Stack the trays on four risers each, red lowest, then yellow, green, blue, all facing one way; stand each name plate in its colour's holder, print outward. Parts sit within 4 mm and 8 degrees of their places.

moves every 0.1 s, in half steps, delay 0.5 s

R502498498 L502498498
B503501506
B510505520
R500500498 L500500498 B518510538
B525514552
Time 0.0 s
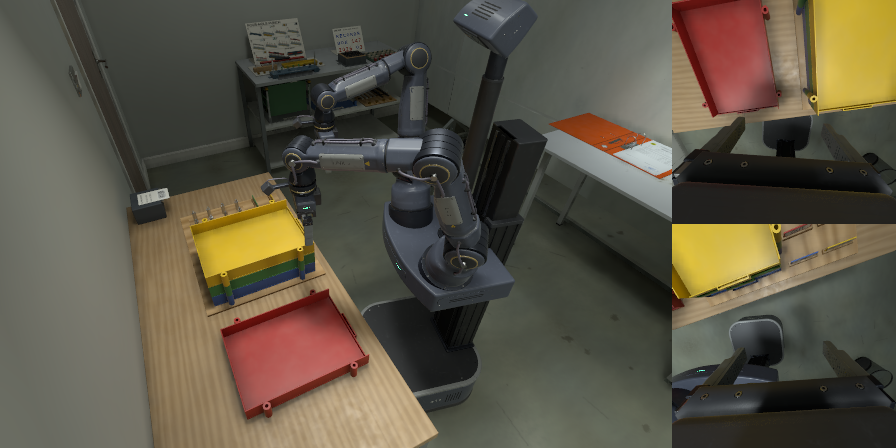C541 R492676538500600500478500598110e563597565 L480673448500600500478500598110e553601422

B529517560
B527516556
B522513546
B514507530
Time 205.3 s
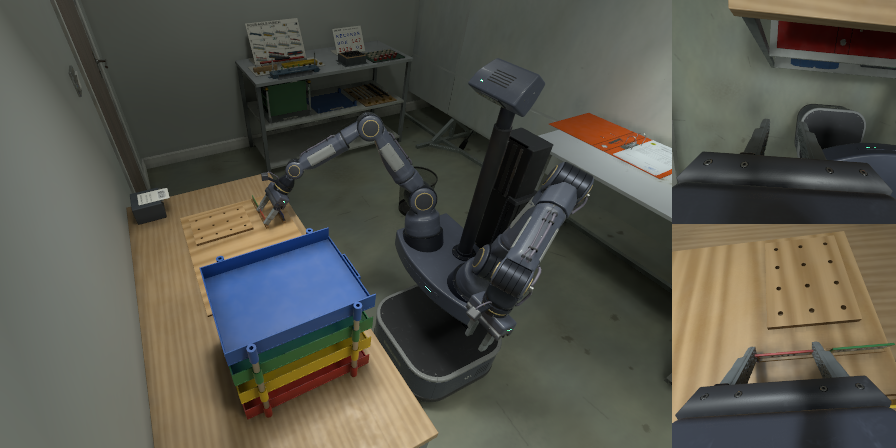C541 R430737539442576472457501590079e532656569 L593722392487599494457500590040e648639452

R564478432503500497500
R575494422504500495500
R576498420504500495500
R579500417504500495500
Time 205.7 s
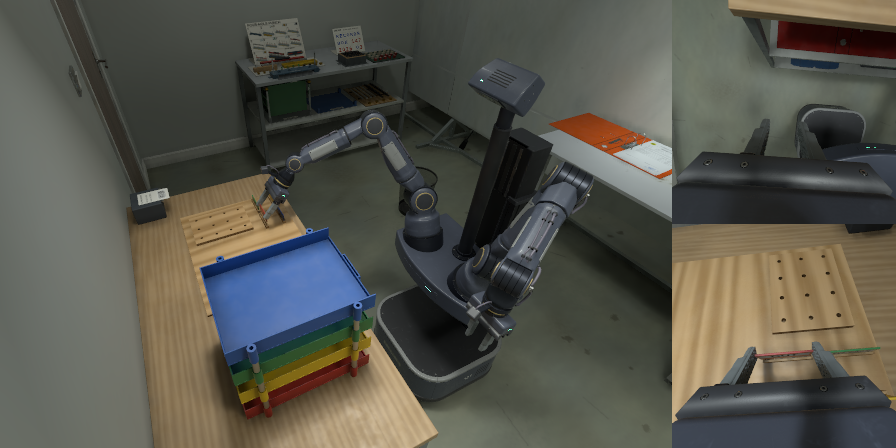C541 R432726537442576472457500590079e537652568 L593722392487599494457500590040e648639452

R579500417504500495500
R579498417504500495500
R579498417504500495500
R577498418502500495500
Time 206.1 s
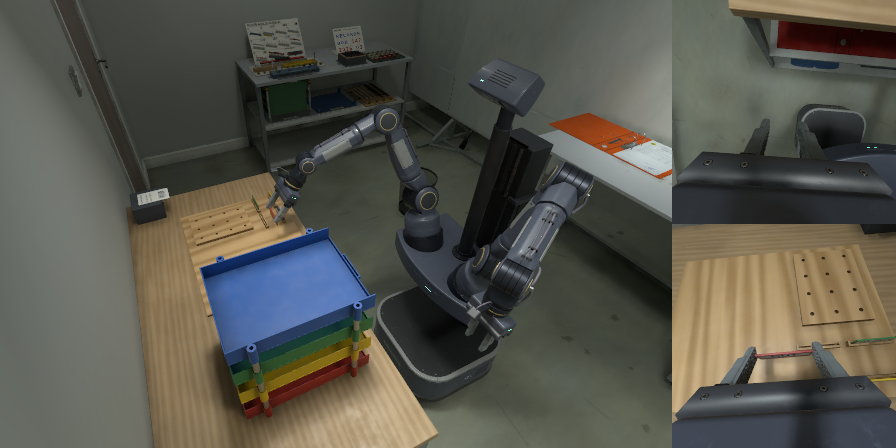C541 R446723521444579474457499590079e546646562 L593722392487599494457500590040e648639452

R577500416502500495500
R577502416504500495500
R576502414503500497500
R573504412503500497500
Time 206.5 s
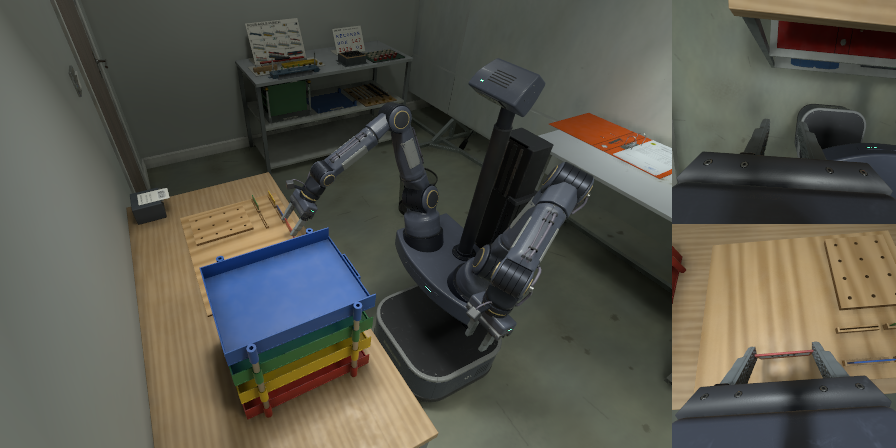C541 R463723504446581477457497590079e553642556 L593722392487599494457500590040e648639452

R571506411502500495500
R566508412502500496500
R565508409500500500500
R564510408498498505500
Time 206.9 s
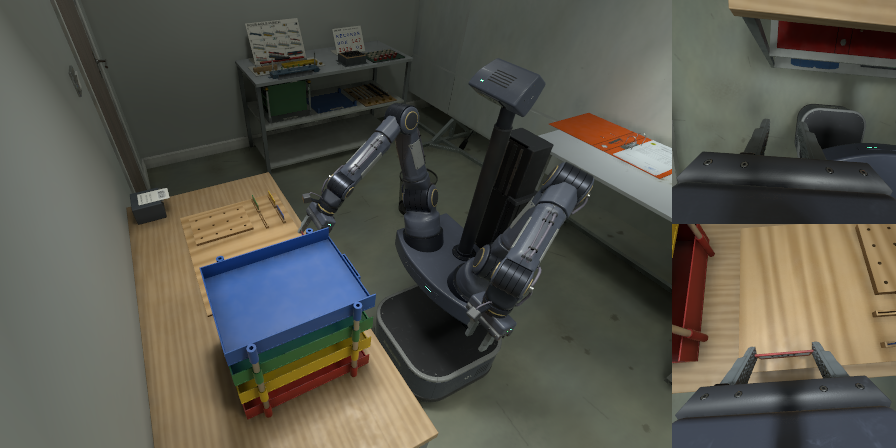C541 R479724486449583479457496590079e557640549 L593722392487599494457500590040e648639452

R559510408496498509500
R557512403493500510500
R554514404494500508500
R553516403496498509500
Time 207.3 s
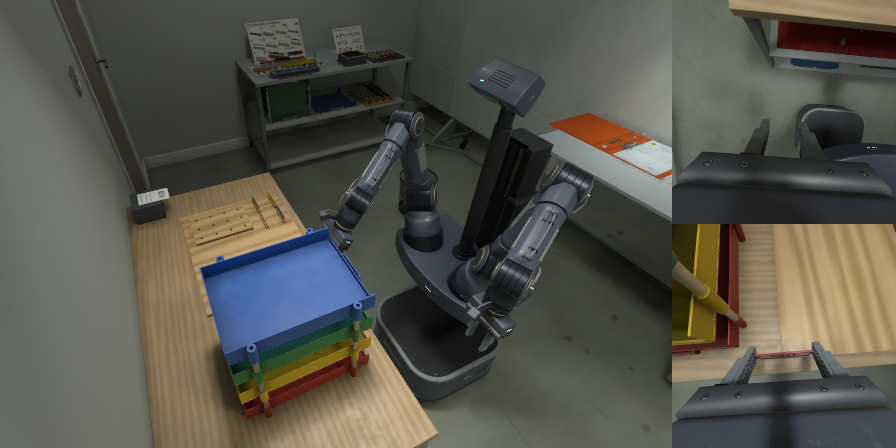C541 R493725466450584481457495590079e560640536 L593722392487599494457500590040e648639452

R546518402496498509500
R533518403494498508500
R515516408495500506500
R491510428
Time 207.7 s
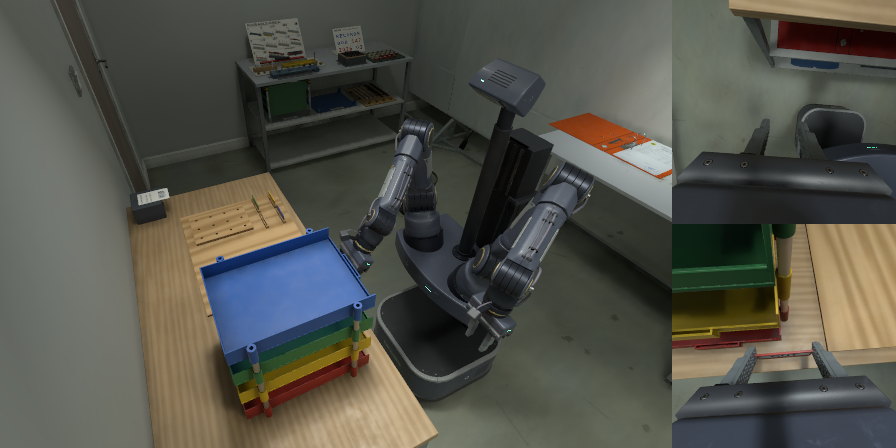C541 R505728446445580478457495590079e567643521 L593722392487599494457500590040e648639452

R473506448
R476500476
R492498494499498502500
hold
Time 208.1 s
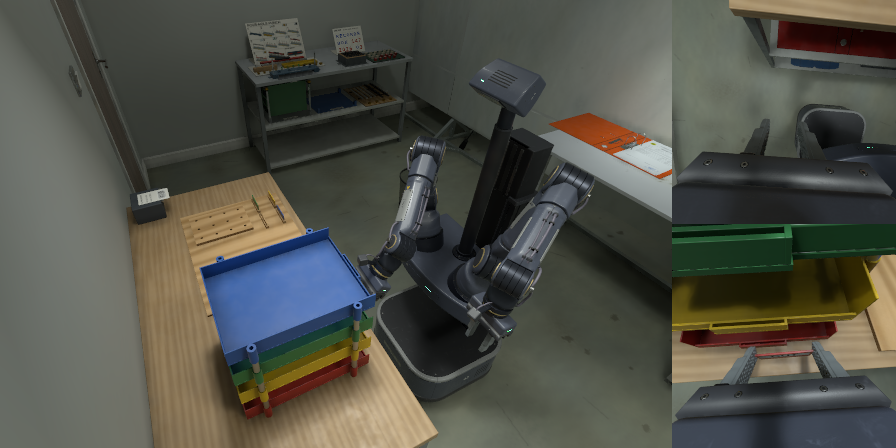C541 R512732425440576475457495590079e572650504 L593722392487599494457500590040e648639452

hold
R499498502
hold
R501500503
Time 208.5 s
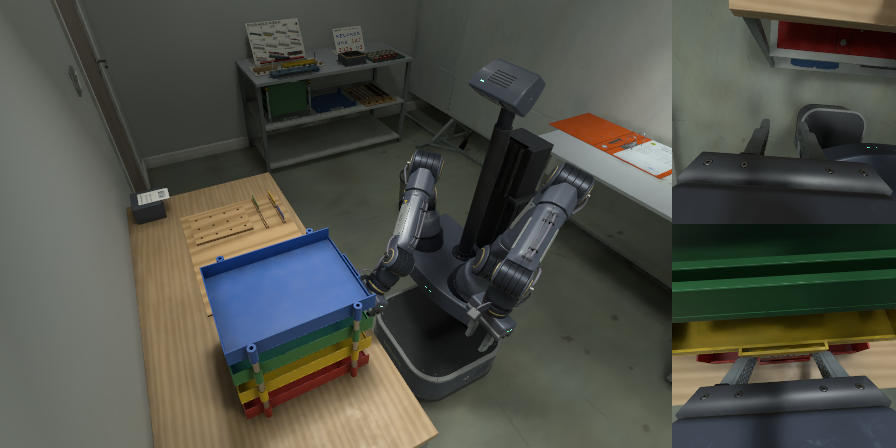C541 R509733418440576475457495590079e569655499 L593722392487599494457500590040e648639452

R503504503
R505506504500502500500
R503504503
R501502503
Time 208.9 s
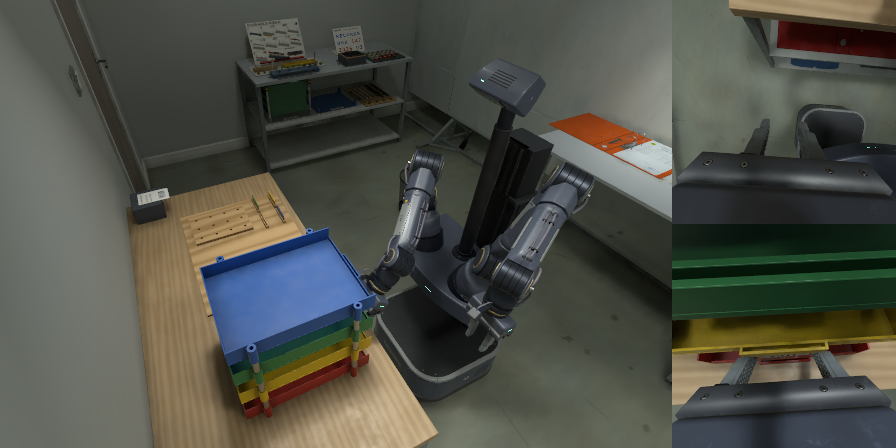C541 R509733418440576475456495590079e570654499 L593722392487599494457500590040e648639452

R499502502
R499502502
R499502502
R500504500498500499500
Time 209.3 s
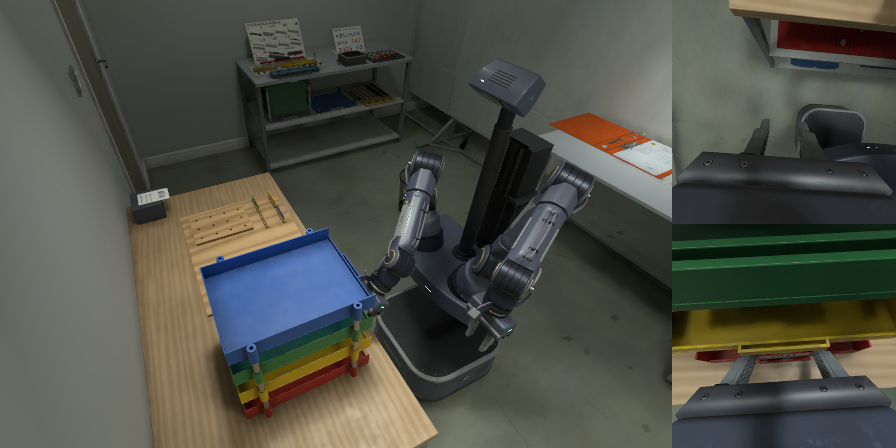C541 R509735418440576475457495590079e570655498 L593722392487599494457500590040e648639452

R500504500496500498500
R499506502495500498500
R498508504495500498500
R498506504495500498500
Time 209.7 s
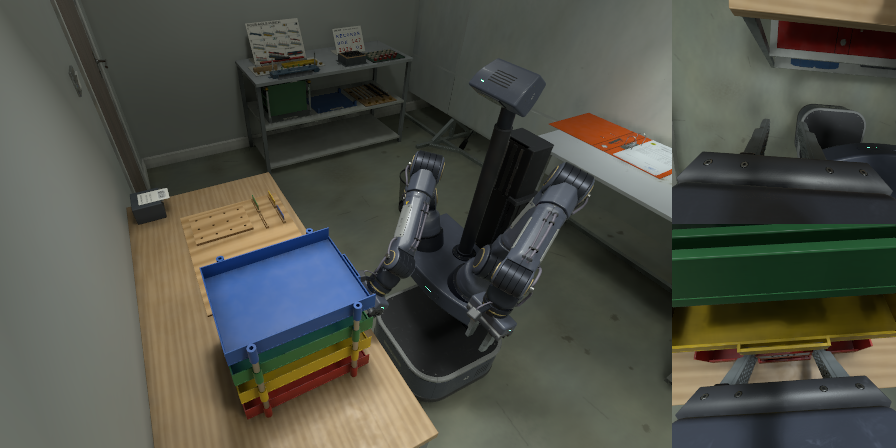C541 R509735418440576475457495590079e570655498 L593722392487599494457500590040e648639452

R498506504
R499508502
R499508502
R499506502
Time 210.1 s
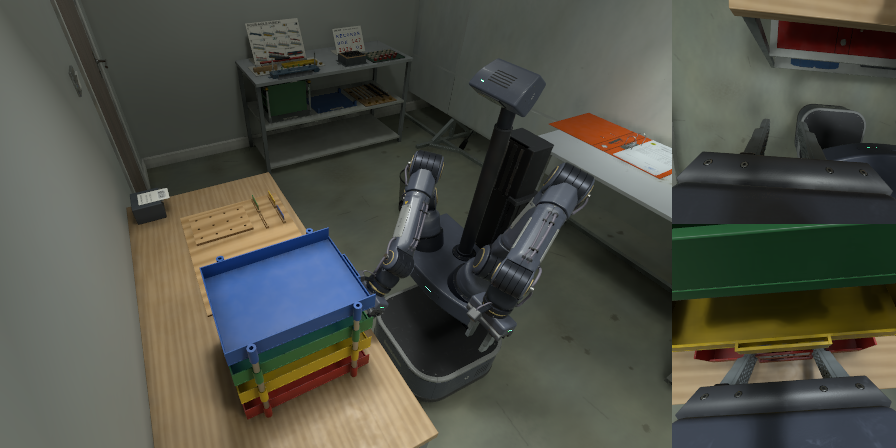C541 R509736418441576473457499590079e569655498 L593722392487599494457500590040e648639452

hold
hold
R500500500500500500514
hold
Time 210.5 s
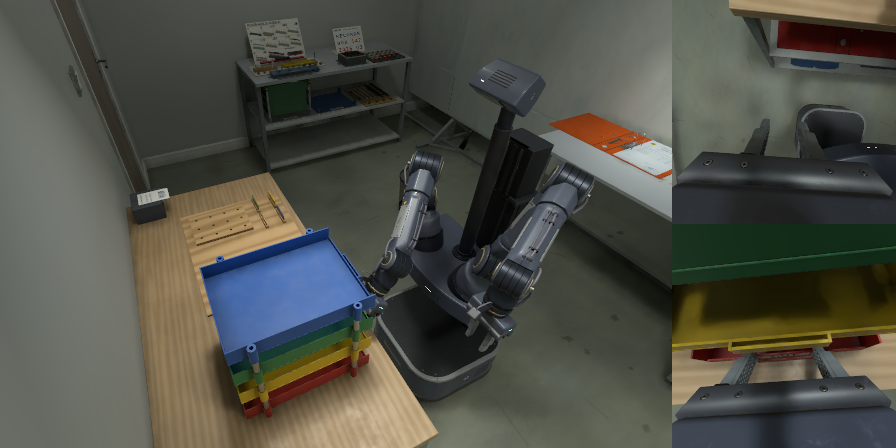C541 R509738418442576472457500590079e569655498 L593722392487599494457500590040e648639452

hold
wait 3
R511496514
R529494533
R530490555500500500500
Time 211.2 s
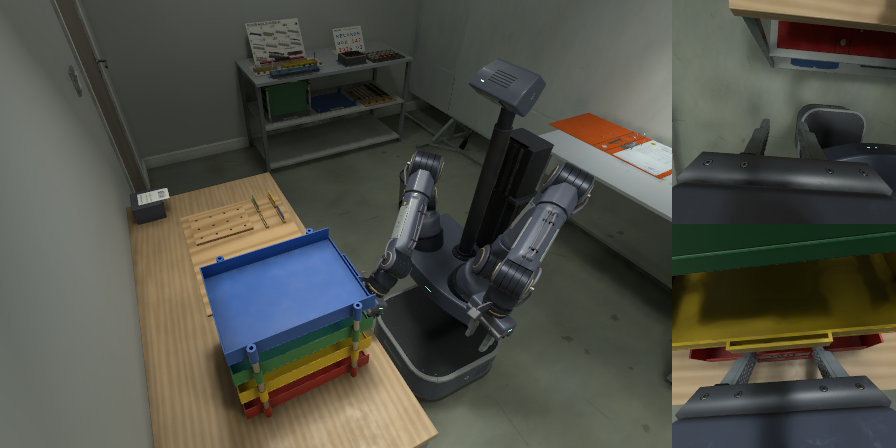C541 R509738418442576472457501590081e569655498 L593722392487599494457500590040e648639452

R512486576502500496500
R486482590503500493500
R466478599504500491500
R456478601504500491500
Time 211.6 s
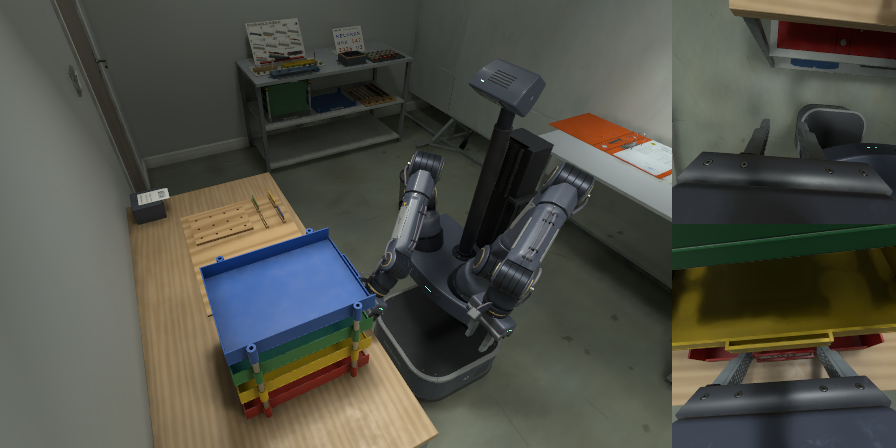C541 R510738420442576472457500590093e571653500 L593722392487599494457500590040e648639452

R455480600504500491500
R452482601506500492500
R453484599506500492500
R449486602503502493500
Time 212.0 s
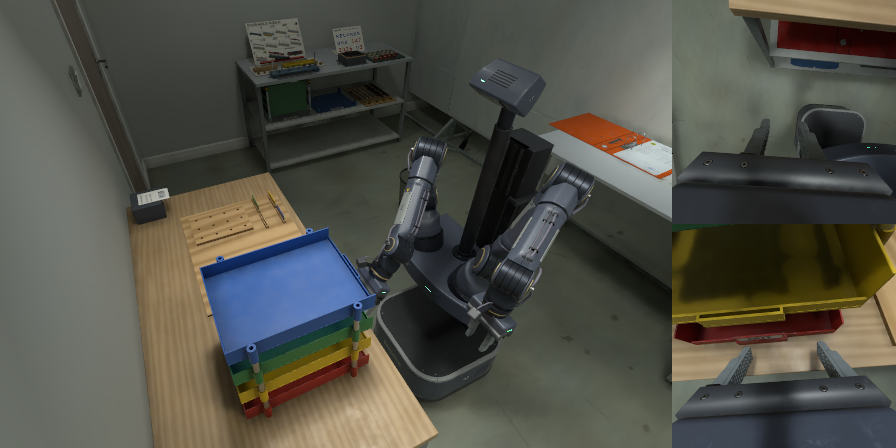C541 R511735436444579473456501590093e570645514 L593722392487599494457500590040e648639452

R450486600502502495500
R449488598
R447490599
R446492601499500502500
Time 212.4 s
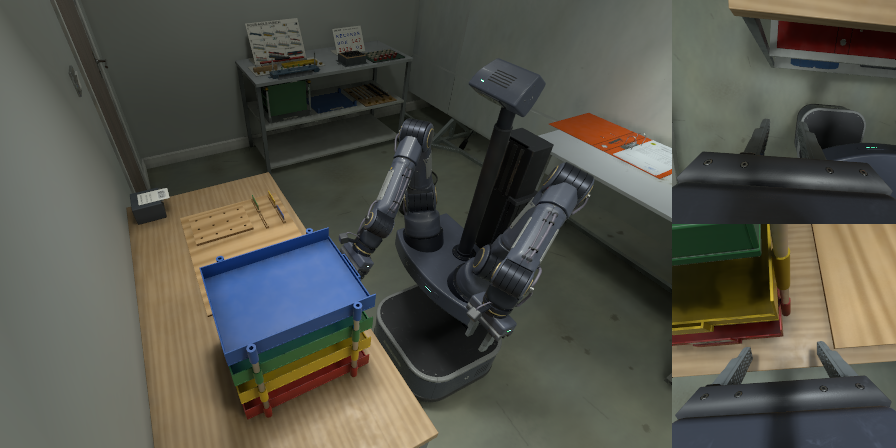C541 R501732457450583475456500590093e562641531 L593722392487599494457500590040e648639452

R446492601498500504500
R445494598498500505500
R446496596
R443496597498500504500
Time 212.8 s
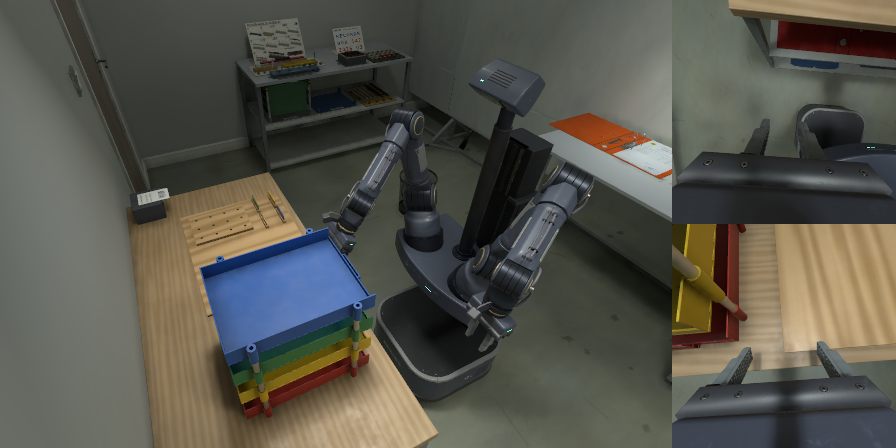C541 R490729477452585477457500590093e559640546 L593722392487599494457500590040e648639452

R442498599498500505500
R446498596
R446498596500500504500
R444498595499500506500
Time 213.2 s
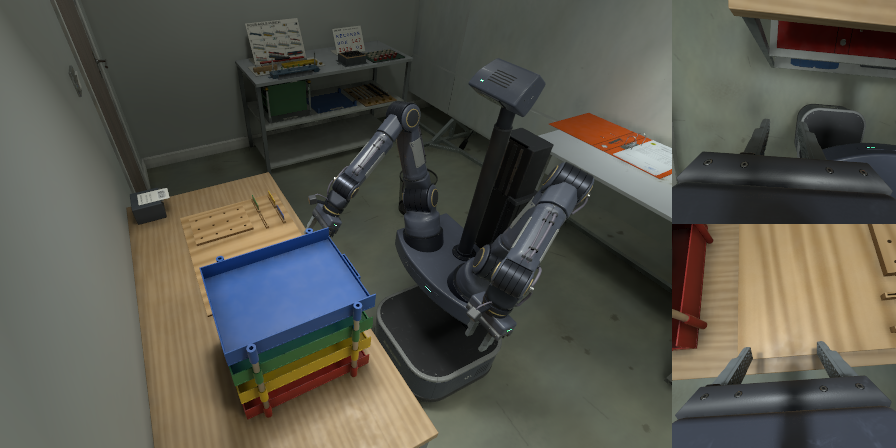C541 R478728498450583475456501590093e558640558 L593722392487599494457500590040e648639452

R442498599
R445500598498500504500
R446500596498500504500
R445498593498500505500
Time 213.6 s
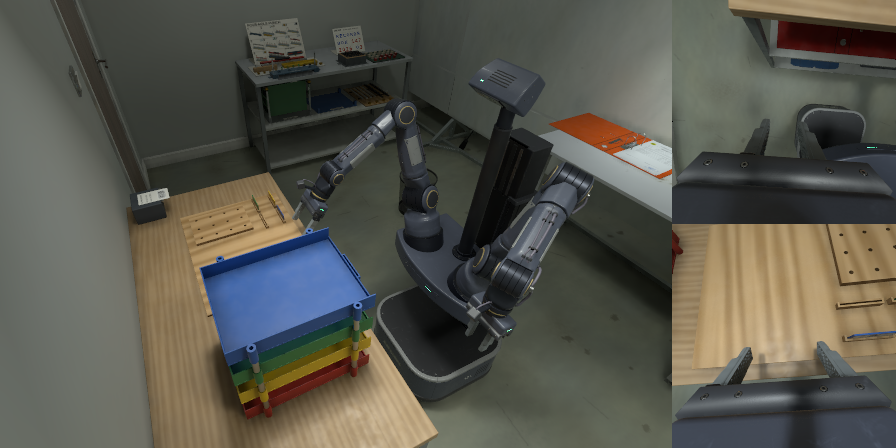C541 R465728518448582474456501590093e556642565 L593722392487599494457500590040e648639452

R443498597
R446498596500500504500
R446498594499500506500
R453504584
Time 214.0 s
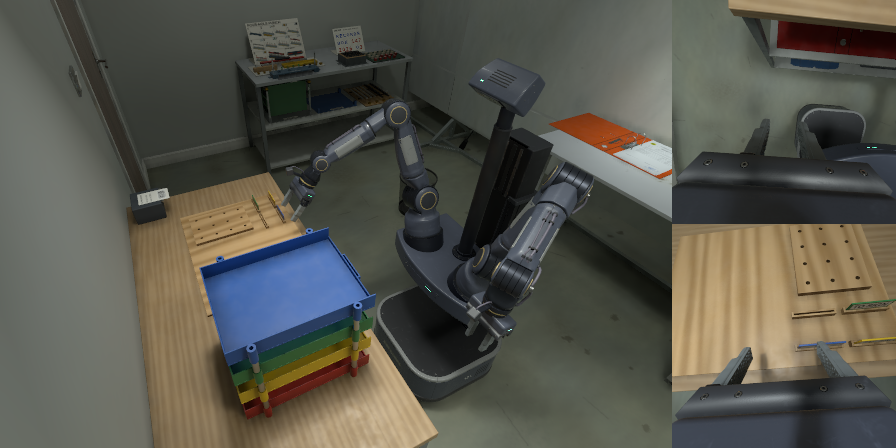C541 R453728538446580473457501590093e552645570 L593722392487599494457500590040e648639452

R465510563498500504500
R478512538
hold
R500500504
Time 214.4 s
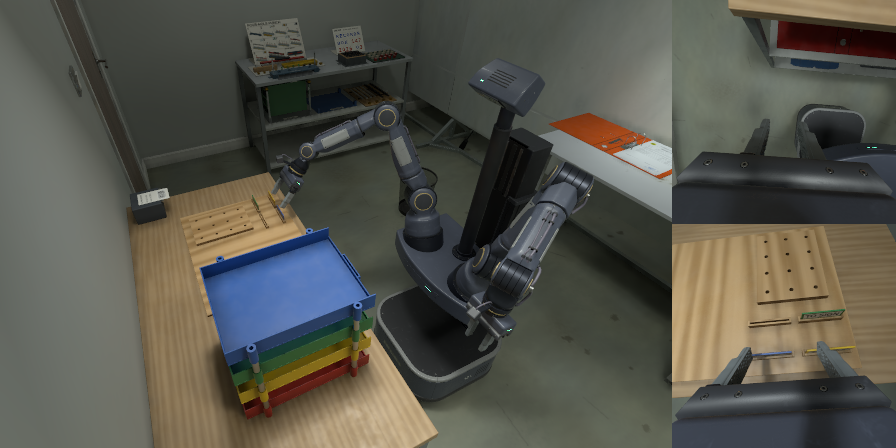C541 R441728559444578473457500590093e544650575 L593722392487599494457500590040e648639452

R503496499
hold
hold
R502512501
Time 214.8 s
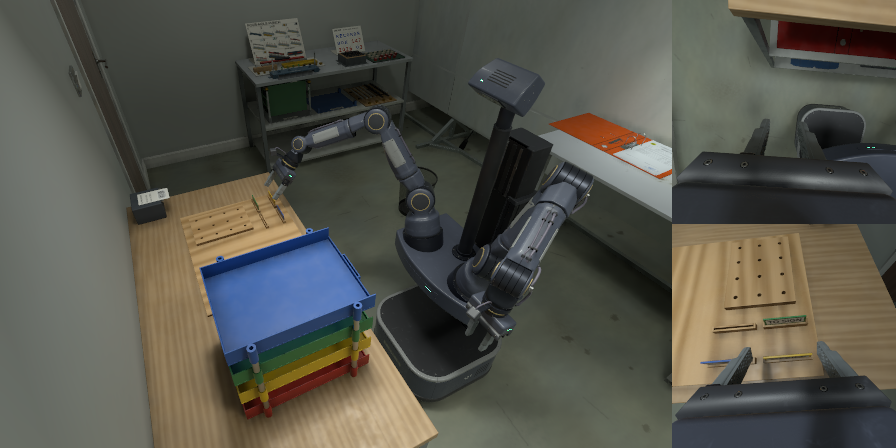C541 R434730570442576472456500590093e539654578 L593722392487599494457500590040e648639452

R500526500
R501534498
R503530499
R502518501
hold
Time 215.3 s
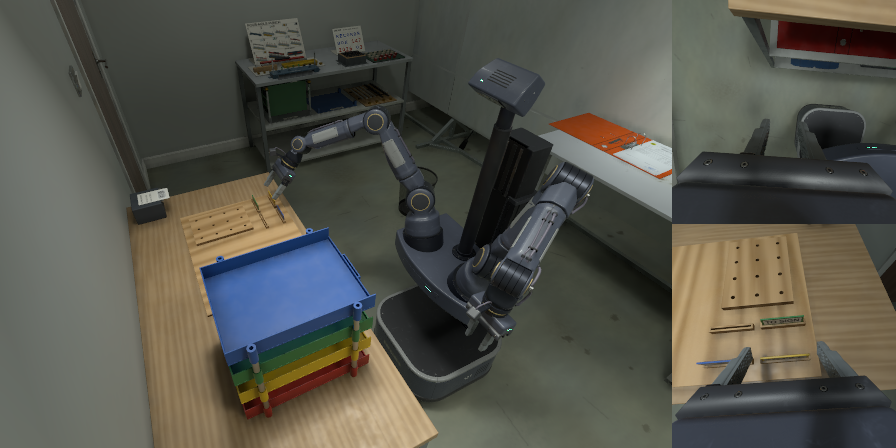C541 R434730570442576472457500590093e539654578 L593722392487599494457500590040e648639452

hold
hold
hold
hold
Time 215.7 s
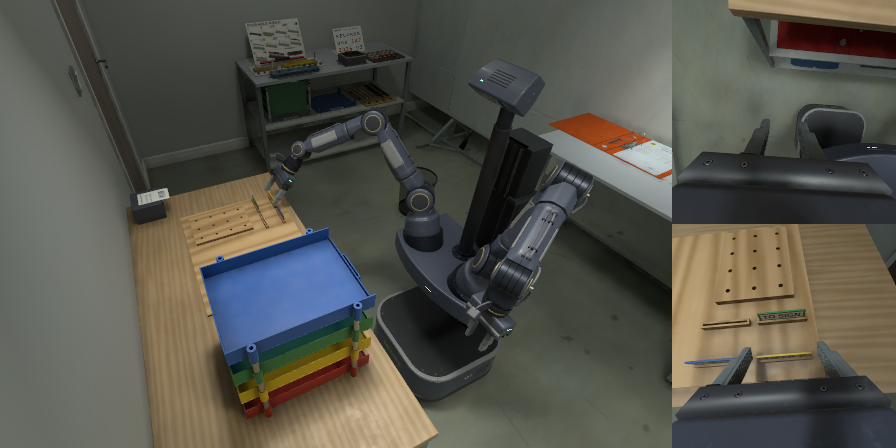C541 R434737570442576472457500590093e537656579 L593722392487599494457500590040e648639452

hold
R502496501
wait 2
R503498499
R503498499500500500460
R503498499500500500460
R502498501500500500460
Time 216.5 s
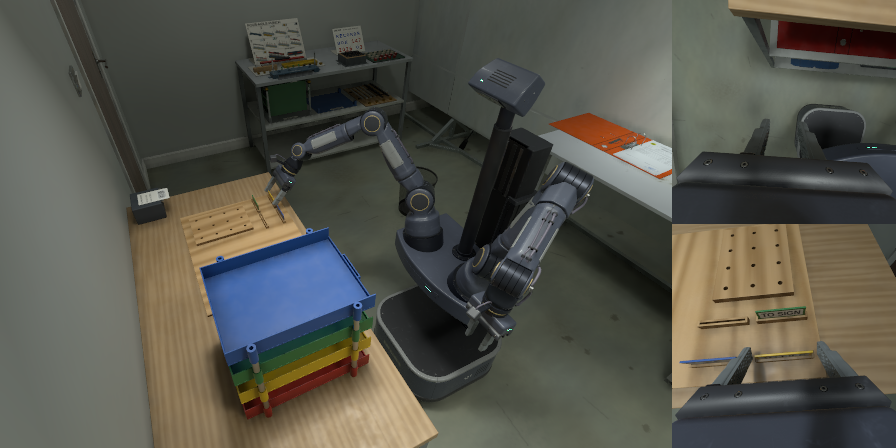C541 R433737570442576472457500590093e537656579 L593722392487599494457500590040e648639452

hold
R502498501500500500460
R503498499500500500490
R503498499500500500490
R503498499500500500490
R502494501
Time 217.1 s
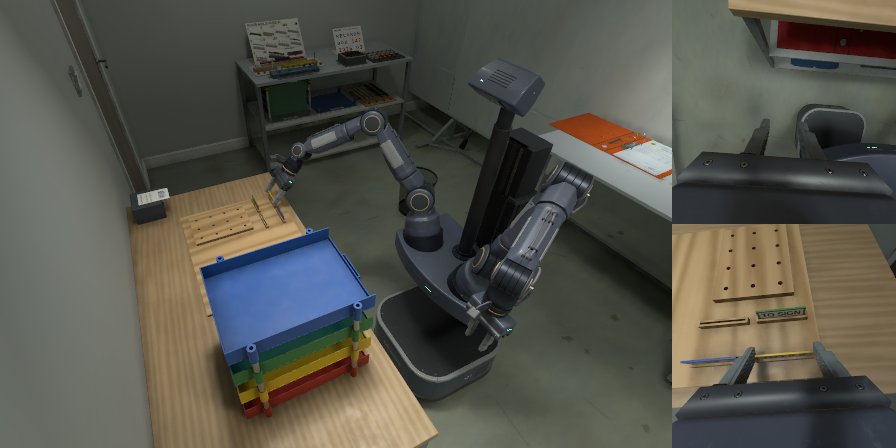C541 R434737570442576472457500590079e537656579 L593722392487599494457500590040e648639452

R502476501
R503454499
R509436489
R517432472
R534448445503500499500
R549472421503500497500
R556484409503500497500
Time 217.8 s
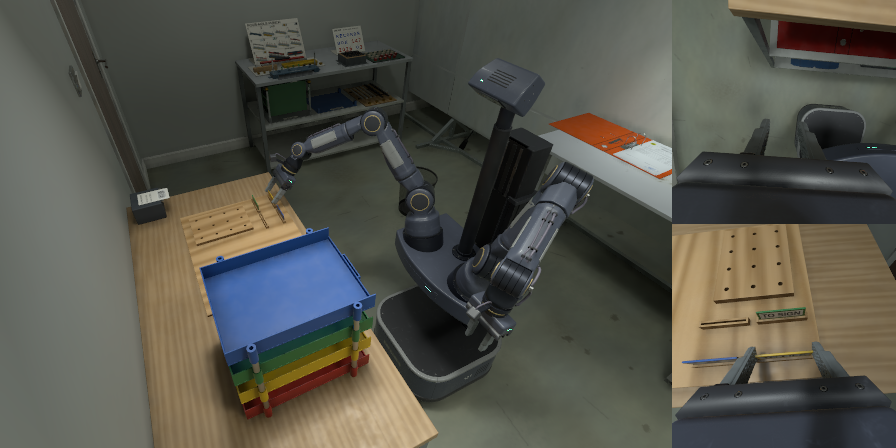C541 R434734570442577472457500590079e539655579 L592722392487599494457500590040e648639452

R559488404502500496500
R558490406502500496500
R560490402503500497500
R560490402503500497500
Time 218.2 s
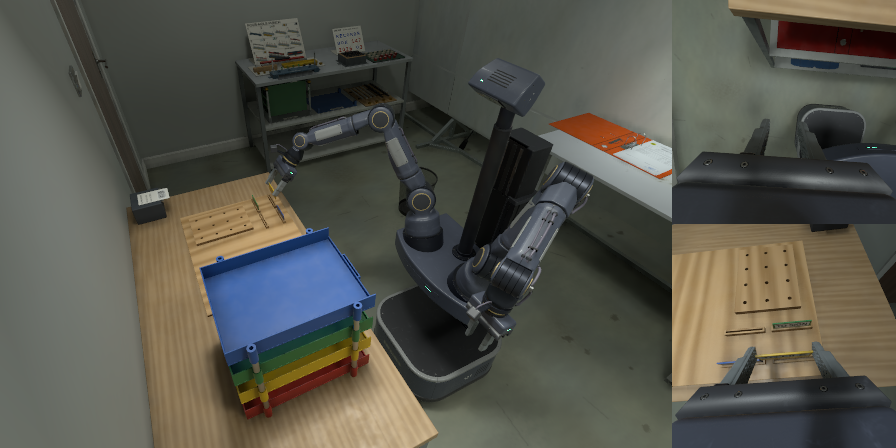C541 R439723562442577473457499590079e547648574 L593722392487599494457500590040e648639452

R559488404502500496500
R557490407502500495500
R559490404
R558490406503500497500
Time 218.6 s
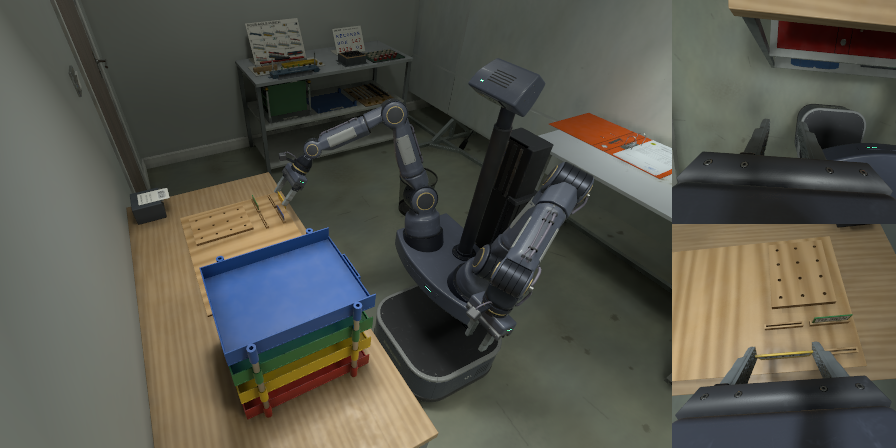C541 R451720542444579474457499590079e555643570 L593722392487599494457500590040e648639452

R558490406503500497500
R559490404502500496500
R558490406502500496500
R559490404502500496500
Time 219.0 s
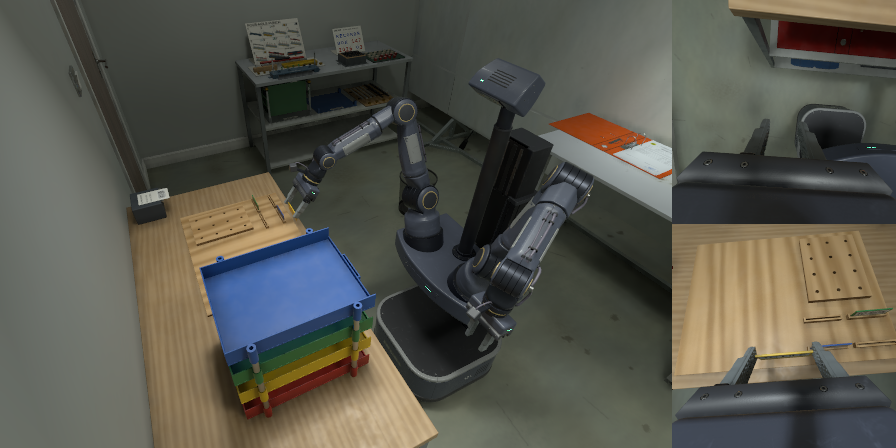C541 R463718521446581476457497590079e560641568 L593722392487599494457500590040e648639452

R558490401502500496500
R556492405502500496500
R557492403503500497500
R555492402
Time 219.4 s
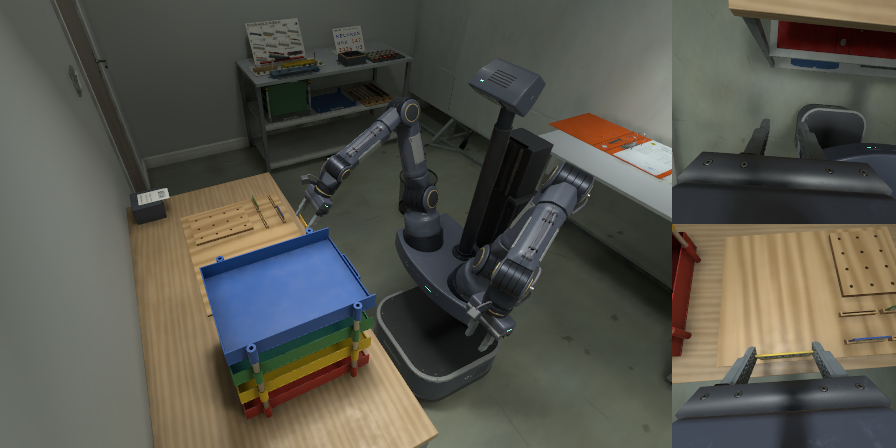C541 R475716501448582478457496590079e560640563 L593722392487599494457500590040e648639452

R554492404499500502500
R553490401496500505500
R553490401497498507500
R552492400496498509500
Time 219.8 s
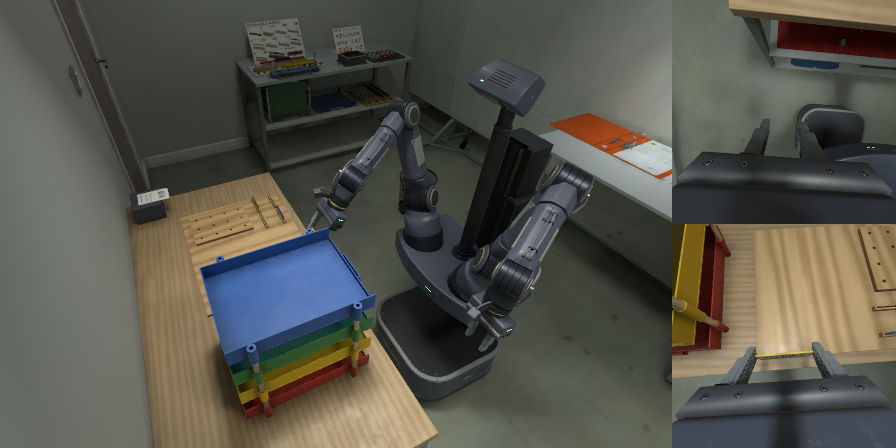C541 R487715481450584480457496590079e557640552 L593722392487599494457500590040e648639452

R552492400495500511500
R549492401493500510500
R547492401494498508500
R533494403496498509500
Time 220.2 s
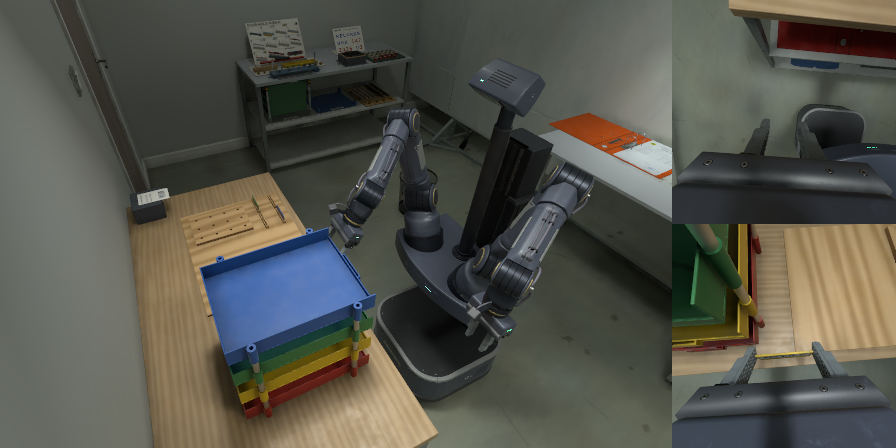C541 R499713460448583480457495590079e558641539 L593722392487599494457500590040e648639452

R514494410497500507500
R491498428
R473500448497498501500
R478500477
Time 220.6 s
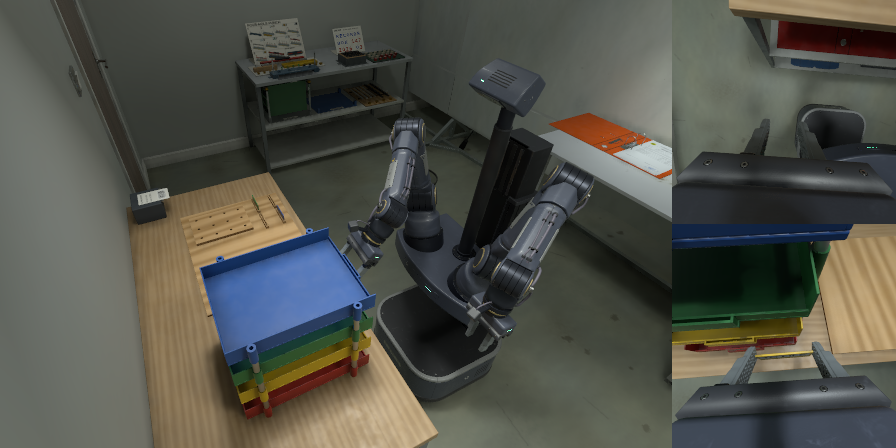C541 R509712438443579477457495590079e561643522 L593722392487599494457500590040e648639452

R492500494 L501498503
hold
hold
hold
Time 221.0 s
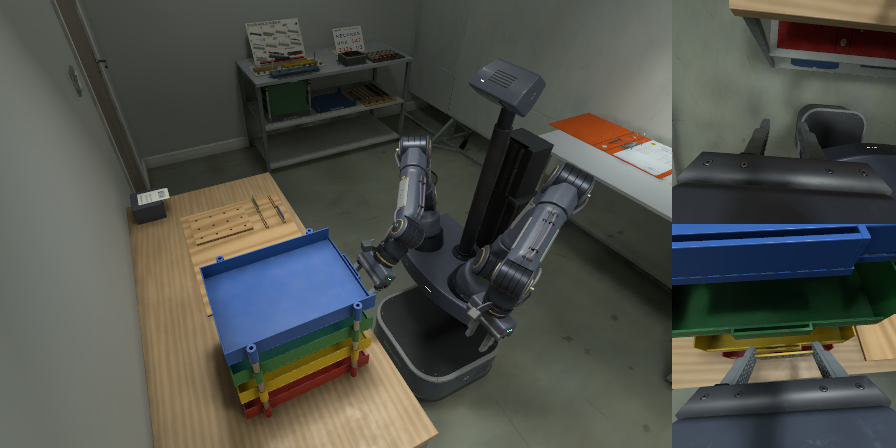C541 R511712420440576476457495590079e561650508 L593722392487599494457500590040e648639452

hold
R500498504
hold
hold
hold
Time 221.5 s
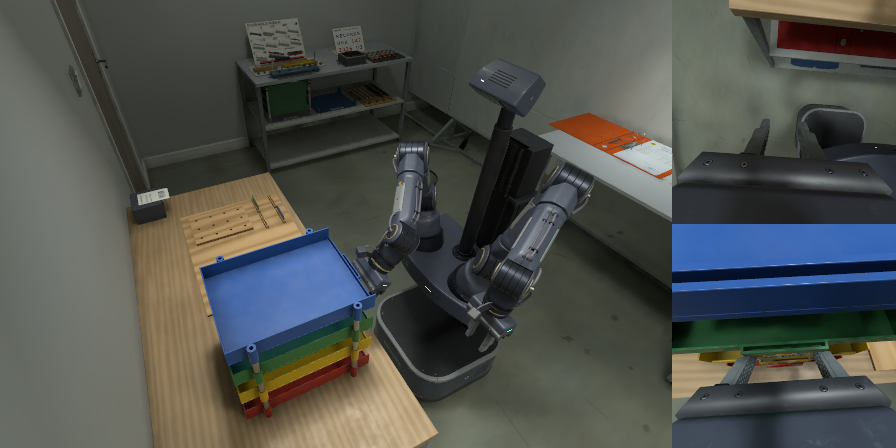C541 R509712418440576475456495590079e561651508 L593722392487599494457500590040e648639452

R501500503
R503502503501502503500
R503504503
R504504502
R501504503
R499502502
R499502502
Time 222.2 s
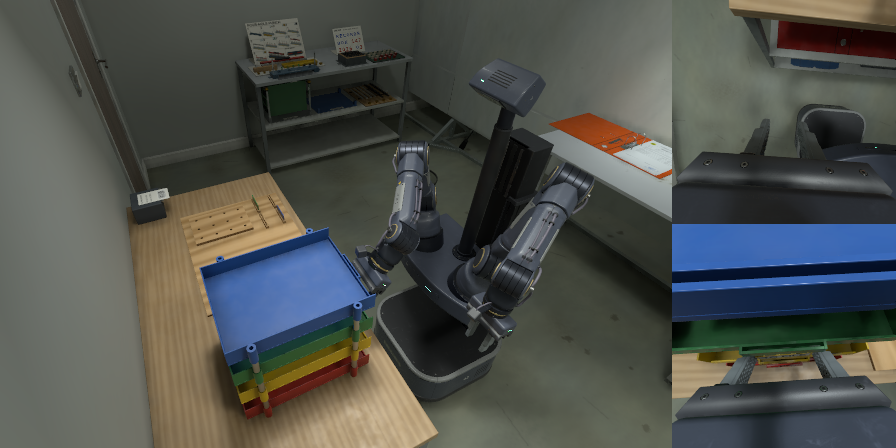C541 R509712418440576475456495590079e561651508 L593722392487599494457500590040e648639452

hold
R501502503498500499500
R502502501496500498500
R501502503495500498500
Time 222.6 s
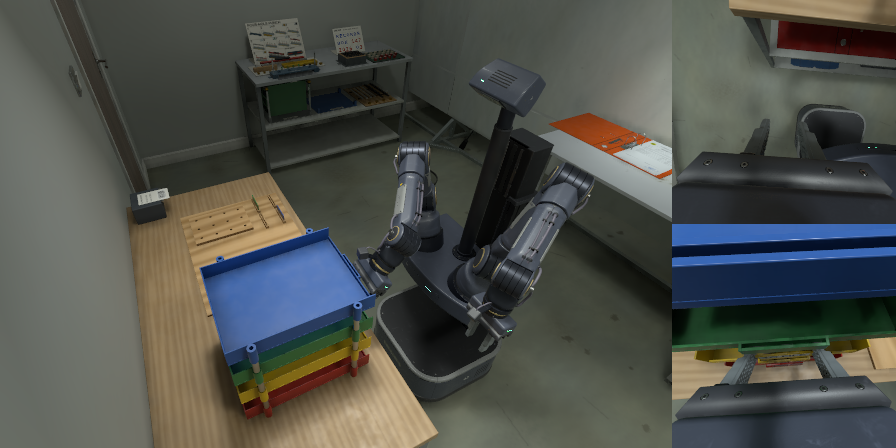C541 R509713418439575476457494590079e561651507 L593722392487599494457500590040e648639452

R500504504493500497500
R500506504
R500506504
R501506503
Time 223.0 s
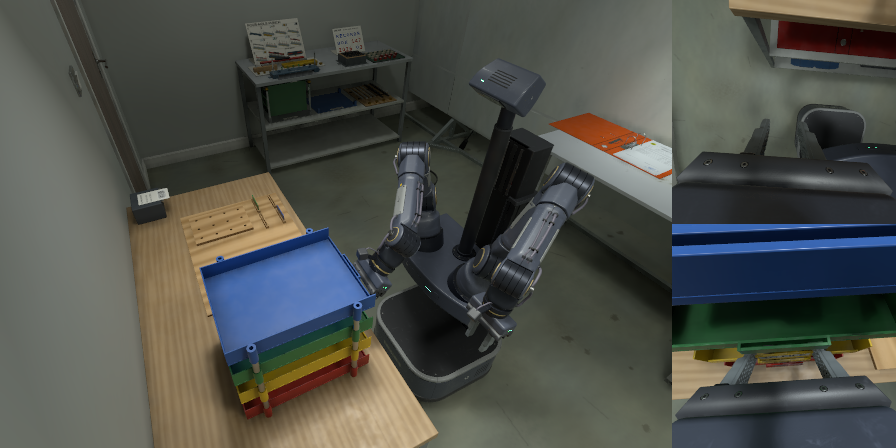C541 R509714418439576475457495590079e561651507 L593722392487599494457500590040e648639452

R501508503
R501506503
hold
R499500502
